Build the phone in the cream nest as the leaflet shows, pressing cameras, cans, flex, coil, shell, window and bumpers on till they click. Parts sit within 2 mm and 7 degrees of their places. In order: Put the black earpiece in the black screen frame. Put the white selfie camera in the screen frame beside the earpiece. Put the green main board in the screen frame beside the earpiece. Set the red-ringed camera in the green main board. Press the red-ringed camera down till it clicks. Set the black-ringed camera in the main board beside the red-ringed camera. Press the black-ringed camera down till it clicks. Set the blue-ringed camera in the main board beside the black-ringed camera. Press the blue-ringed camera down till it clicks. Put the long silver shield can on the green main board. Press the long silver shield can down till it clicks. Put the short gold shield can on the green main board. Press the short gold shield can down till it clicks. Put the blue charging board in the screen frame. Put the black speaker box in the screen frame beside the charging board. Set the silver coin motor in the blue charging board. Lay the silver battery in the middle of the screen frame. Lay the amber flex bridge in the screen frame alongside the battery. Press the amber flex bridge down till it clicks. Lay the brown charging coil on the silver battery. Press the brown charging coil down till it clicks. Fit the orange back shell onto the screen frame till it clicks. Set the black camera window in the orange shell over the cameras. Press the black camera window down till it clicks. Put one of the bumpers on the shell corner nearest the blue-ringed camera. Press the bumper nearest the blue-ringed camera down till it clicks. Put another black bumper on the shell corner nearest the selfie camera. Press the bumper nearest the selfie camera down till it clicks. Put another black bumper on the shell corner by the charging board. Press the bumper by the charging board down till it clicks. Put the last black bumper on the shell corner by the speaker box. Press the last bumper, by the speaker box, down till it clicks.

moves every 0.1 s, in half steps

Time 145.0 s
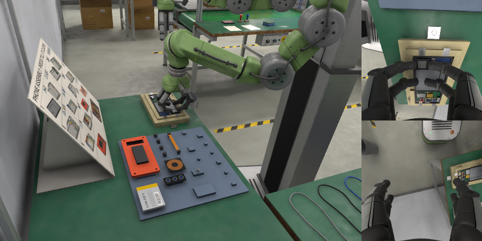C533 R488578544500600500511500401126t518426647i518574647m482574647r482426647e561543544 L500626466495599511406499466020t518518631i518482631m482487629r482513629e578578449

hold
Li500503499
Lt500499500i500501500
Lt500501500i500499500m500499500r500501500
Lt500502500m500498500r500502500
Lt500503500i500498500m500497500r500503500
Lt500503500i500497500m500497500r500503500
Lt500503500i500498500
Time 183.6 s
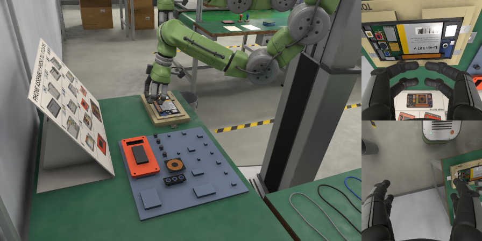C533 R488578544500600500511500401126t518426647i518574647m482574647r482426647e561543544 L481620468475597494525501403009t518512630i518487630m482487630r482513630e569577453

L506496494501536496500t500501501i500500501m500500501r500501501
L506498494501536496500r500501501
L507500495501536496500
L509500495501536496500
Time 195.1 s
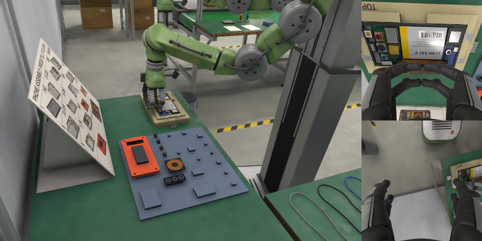C533 R488579544500600500511500401126t518426647i518574647m482574647r482426647e561543544 L481626469494600498534500406003t518510628i518491627m482492627r482507627e562574454

L502470499488500534500i500495503
L500482500493500522500t500501501
hold
hold
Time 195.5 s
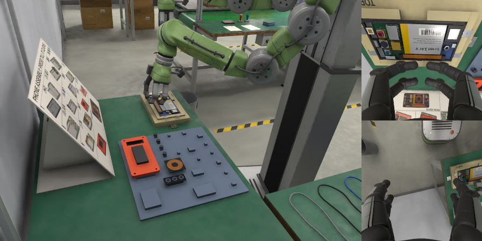C533 R489578544500600500511500401126t518426647i518574647m482574647r482426647e561543544 L480621468475596491535500406014t518515631i518485630m482485630r482515630e569577454

hold
hold
L504498499
hold
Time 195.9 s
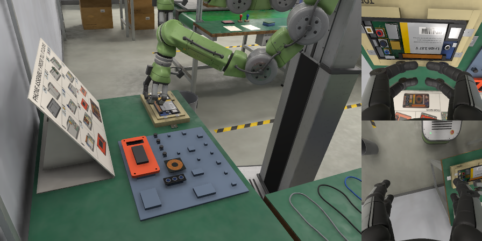C533 R488578544500600500511500401126t518426647i518574647m482574647r482426647e561543544 L480621468475596491535500406014t518515631i518485630m482485630r482515630e569577454

L503498497
L503498497
hold
hold
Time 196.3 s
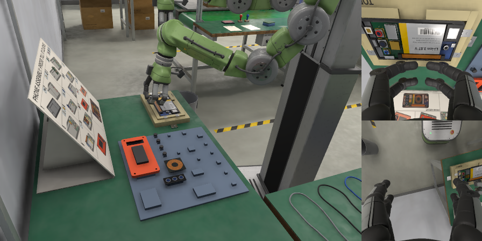C533 R488578544500600500511500401126t518426647i518574647m482574647r482426647e561543544 L480621468475596491535500406014t518515631i518485630m482485630r482515630e569577454

hold
L505490490t500505500i500495500m500495500r500505500
L509482476t500510500i500489500m500489500r500511500
L515482452501500497500t500515501i500484500m500485500r500516500
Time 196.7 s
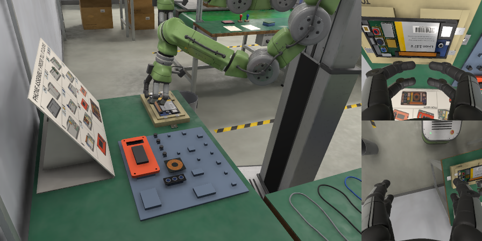C533 R488578544500600500511500401126t518426647i518574647m482574647r482426647e561543544 L481618465475596491534500406028t518523631i518478630m482478630r482522631e570577453

L521488431502500495500t500512501m500487500r500513500
L524492411502500495500
L530496398501500496500
L532500391500500494500m500499500
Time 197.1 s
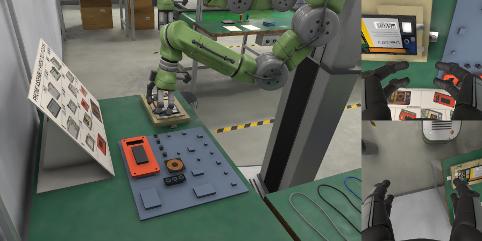C533 R488578544500600500511500401126t518426647i518574647m482574647r482426647e561543544 L487617446478597493534501406048t518532632i518468631m482468630r482532631e574578448

L533504389502500493500t500500499
L531506390502500493500
L533510389500500494500
L531512390500500494500
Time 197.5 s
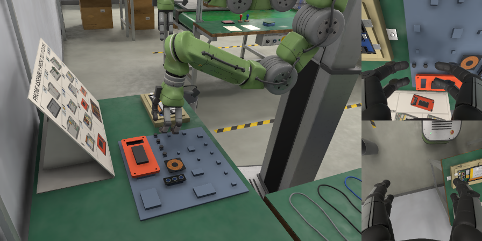C533 R488578544500600500511500401126t518426647i518574647m482574647r482426647e561543544 L494619423483598495534501406048t518532631i518468631m482468630r482532631e577579442

L532514391500498494500
L530516397500498494500
L528518403500500494500
L523520420
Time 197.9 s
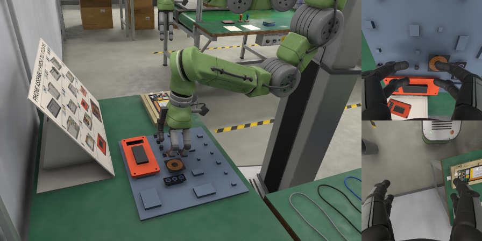C533 R488578544500600500511500401126t518426647i518574647m482574647r482426647e561543544 L500623402487599496534501406048t518532631i518468631m482468630r482532631e577578437

L519520438499500496500
L513520459
L509516476499500498500
L505510490
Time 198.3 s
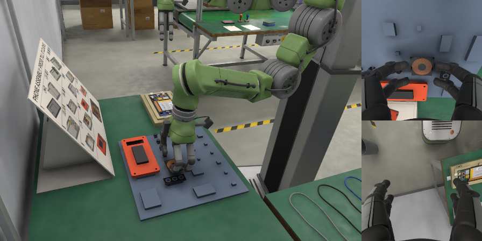C533 R488578544500600500511500401126t518426647i518574647m482574647r482426647e561543544 L502627394488599496534501406048t518532631i518468631m482468630r482532631e576578434

hold
hold
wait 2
L501500502
L499500503
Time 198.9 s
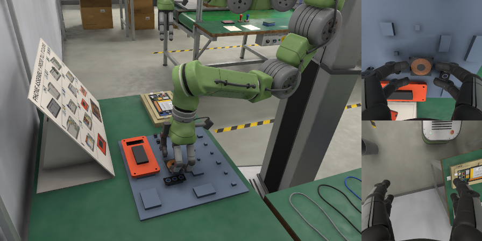C533 R488578544500600500511500401126t518426647i518574647m482574647r482426647e561543544 L502627394488599496534500406048t518532631i518468631m482468630r482532631e576578434

hold
L501498502
hold
hold
L503504501
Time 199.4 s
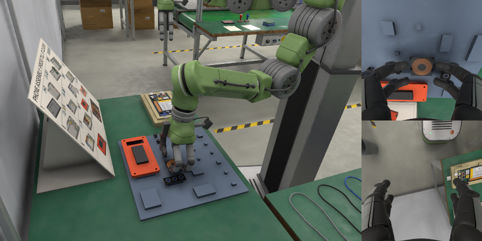C533 R488578544500600500511500401126t518426647i518574647m482574647r482426647e561543544 L502627394488599496534500406048t518532631i518468631m482468630r482532631e576578434

L503510501
L503512501
L502508499
L502504499
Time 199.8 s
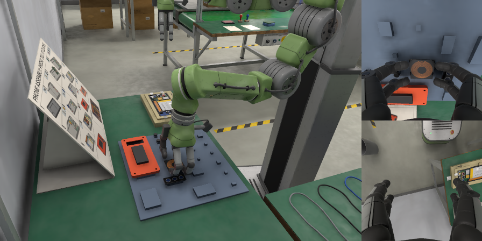C533 R488578544500600500511500401126t518426647i518574647m482574647r482426647e561543544 L502629395488599496534500406048t518532631i518468631m482468630r482532631e576578434

L502502499
hold
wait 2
Lt500496500i500504500m500504500r500496500
Lt500498500i500504499m500504499r500496499
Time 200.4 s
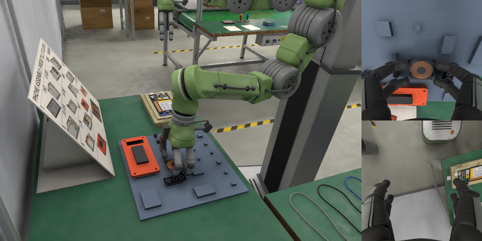C533 R488578544500600500511500401126t518426647i518574647m482574647r482426647e561543544 L502630394488599496534500406046t518531631i518469631m482469631r482531631e576578434

Li500502500m500502500r500498500
Lt500497500i500501500m500501500r500499500
Lt500496499i500503500m500502500r500498500
hold
Li500504499m500502499r500498499
hold
L501500502
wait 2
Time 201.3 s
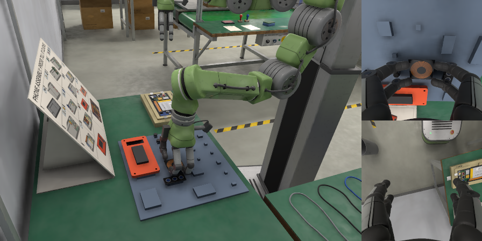C533 R488578544500600500511500401126t518426647i518574647m482574647r482426647e561543544 L502630394488599496534500406043t518529631i518470630m482473629r482527629e576578434

L501490504
L501478508
L498468526
L496468550
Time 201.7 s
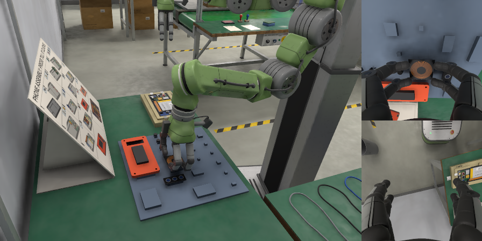C533 R488578544500600500511500401126t518426647i518574647m482574647r482426647e561543544 L501626397488599496534500406043t518529631i518470631m482473629r482527629e576578435

L495472576
L492474594
L491480603
L488484606
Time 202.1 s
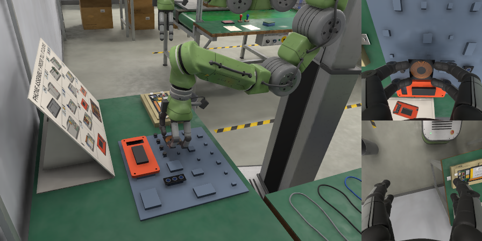C533 R488578544500600500511500401126t518426647i518574647m482574647r482426647e561543544 L500621415488599495534499406043t518529631i518470631m482473629r482527629e578578440

L489488608
L491490607
L491492609
L491494609
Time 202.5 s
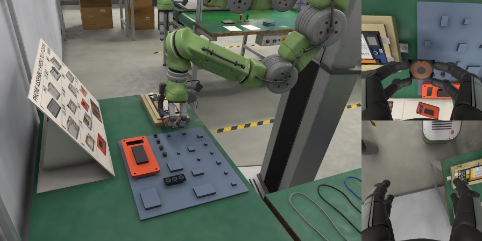C533 R488578544500600500511500401126t518426647i518574647m482574647r482426647e561543544 L497619437488599495534499406043t518529631i518470631m482473629r482527629e578578445

L489498610
L491502607
L490504599
L492508587
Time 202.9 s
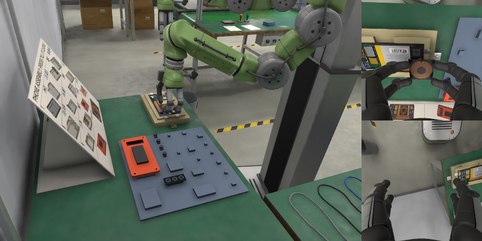C533 R488578544500600500511500401126t518426647i518574647m482574647r482426647e561543544 L495620459489599495534499406043t518529631i518470631m482473629r482527629e575578450

L493512572
L497516558
L498516537
L498516520
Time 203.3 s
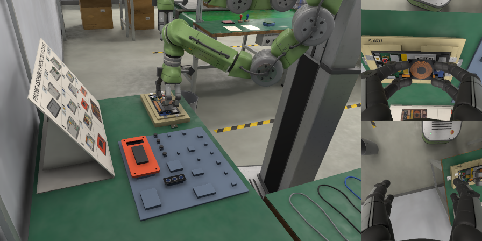C533 R488578544500600500511500401126t518426647i518574647m482574647r482426647e561543544 L493623472489599495534499406043t518529631i518470631m482473629r482527629e573578454

L501510508
hold
hold
hold
hold
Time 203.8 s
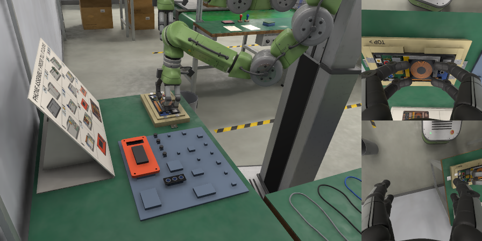C533 R488578544500600500511500401126t518426647i518574647m482574647r482426647e561543544 L493624473488599496534500406043t518529631i518470631m482473629r482527629e573578454

hold
L501498497
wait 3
L504504499502498499500
L505506496503498497500
L503506497
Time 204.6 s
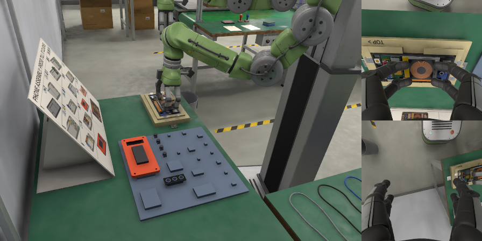C533 R488578544500600500511500401126t518426647i518574647m482574647r482426647e561543544 L493625472489599497535501406043t518529631i518470631m482473629r482527629e573578453

L502504499
hold
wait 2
Lt500498499i500502499
Lt500501500i500501500
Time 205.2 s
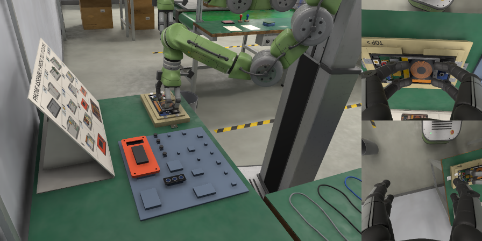C533 R488578544500600500511500401126t518426647i518574647m482574647r482426647e561543544 L493626472490599497535501406043t518529631i518470631m482473629r482527629e573578453

Li500499500m500499500r500501500
Lt500502500i500498500m500498500r500502500
Lt500503500i500497501m500496501r500504501
Lt500502500i500498500m500496501r500504501
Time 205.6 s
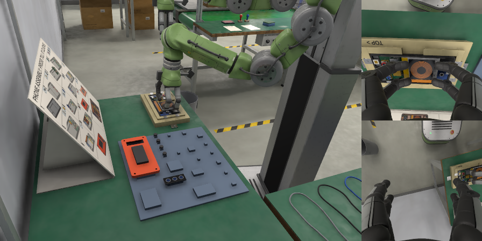C533 R488578544500600500511500401126t518426647i518574647m482574647r482426647e561543544 L493626472490599497535501406046t518531631i518469631m482472629r482528629e573578453

hold
hold
L502498499m500499500r500501500
L502494499501500497500
L502492499503500490500
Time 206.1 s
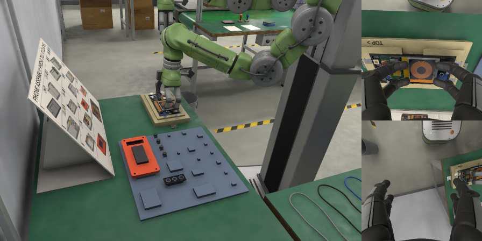C533 R488578544500600500511500401126t518426647i518574647m482574647r482426647e561543544 L493625472491600497535501406049t518532631i518468631m482469630r482531630e572578453

L503496501505500483500
L503500501505502483500
L503500501
hold
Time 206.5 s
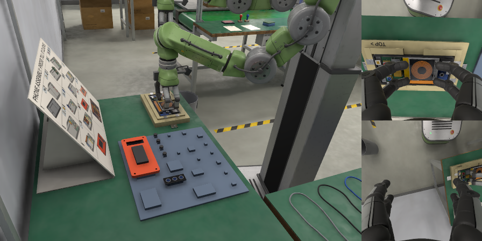C533 R488579544500600500511500401126t518426647i518574647m482574647r482426647e561543544 L494625473500600500534500406049t518532631i518468631m482469630r482532630e568576454

hold
hold
Lt500495500i500506500m500505500r500495500
Lt500489500i500511500m500510500r500489500
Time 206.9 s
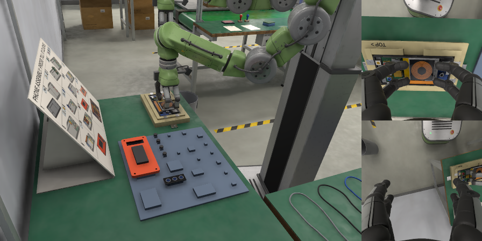C533 R488578544500600500511500401126t518426647i518574647m482574647r482426647e561543544 L494625473500600500534500406046t518531631i518469631m482469630r482531630e568576454

Lt500499499i500503499m500502499r500498499
Lt500497498i500506497m500506498r500494498
Lt500498500i500504500m500504501r500496501
Lm500504501r500496501
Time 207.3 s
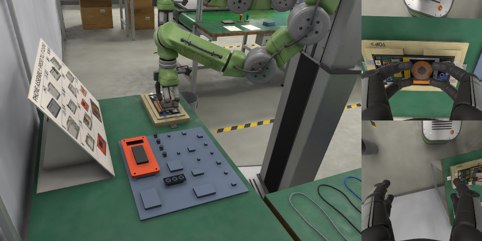C533 R488578544500600500511500401126t518426647i518574647m482574647r482426647e561543544 L494625473500600500534500406032t518525630i518477629m482477629r482523630e568576454

Lt500497501m500502501
Lt500500499i500502499m500502499r500498499
Lt500497498i500506497m500506497r500493497
Lt500501500i500501500m500501500r500499500
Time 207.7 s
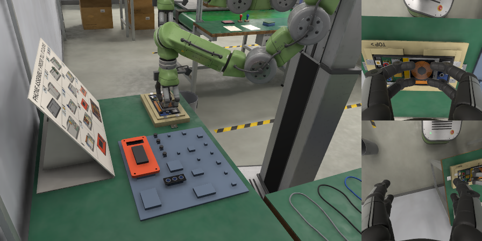C533 R488578544500600500511500401126t518426647i518574647m482574647r482426647e561543544 L494625473500600500534500406024t518522629i518482629m482482629r482518629e568576454

Lt500497500i500503500m500503500r500497500
Lt500499501i500497502m500497502r500503502
L502500499
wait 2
Lr500501500
L502500499
L504502499
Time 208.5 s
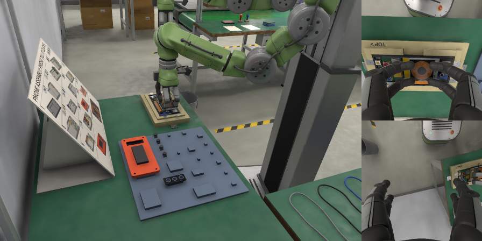C533 R488578544500600500511500401126t518426647i518574647m482574647r482426647e561543544 L494625473500600500534500406026t518521630i518479631m482479631r482521631e568576454

L504506499
L504510499
L506516500
L510524499
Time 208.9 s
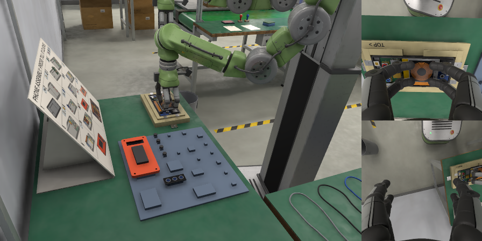C533 R489578544500600500511500401126t518426647i518574647m482574647r482426647e561543544 L494626473499600500534500406026t518521630i518479630m482479630r482521630e568576454

L510528499
L511528496
L511530496t500500502i500500502r500500502
Lt500499501i500502500m500502500r500498500
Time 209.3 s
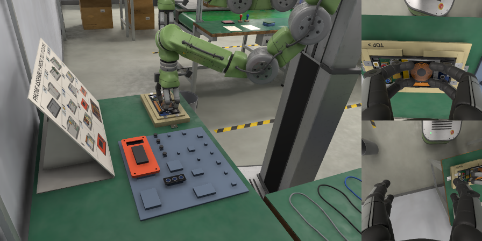C533 R489578544500600500511500401126t518426647i518574647m482574647r482426647e560543544 L494627473498600500534501406026t518521629i518479629m482479629r482521629e568576454

L508520499t500496500i500506499m500506499r500494499
L504504501t500494499i500510497m500510497r500490497
L502490499496500506500
L500476500492500520500i500505499m500505499r500495499
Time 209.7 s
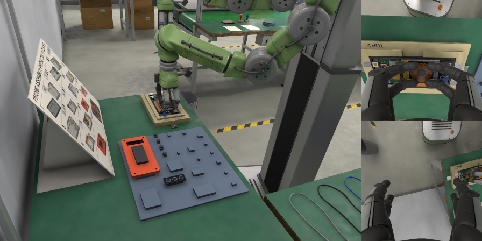C533 R488579544500600500511500401126t518426647i518574647m482574647r482426647e560543544 L494626472498600499534500406013t518516628i518487627m482487627r482513627e569577454

L503468501490500531500t500505503i500492504m500492504r500508504
L502468499489500536500t500506503
L502476499490500527500
hold
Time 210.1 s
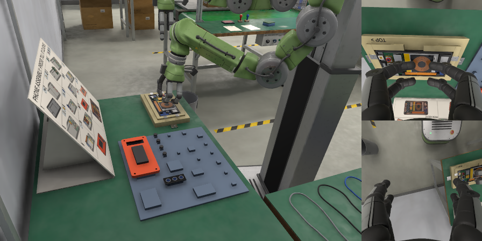C533 R489578544500600500511500401126t518426647i518574647m482574647r482426647e561543544 L493621472479597492534500406023t518520630i518481630m482481630r482519630e578579453

L497498499
hold
hold
hold
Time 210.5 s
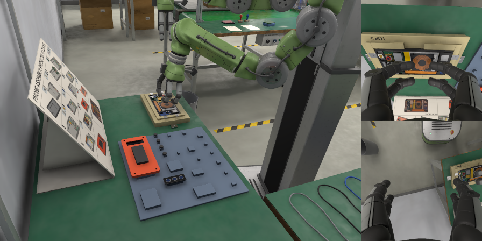C533 R488579544500600500511500401126t518426647i518574647m482574647r482426647e561543544 L492621472477597491534500406026t518521631i518479630m482479631r482521631e578579453

L500492489500506500500
L498486475501516497500t500504500i500496500m500496500r500504500
L492486458501526496500
L490492448501532496500
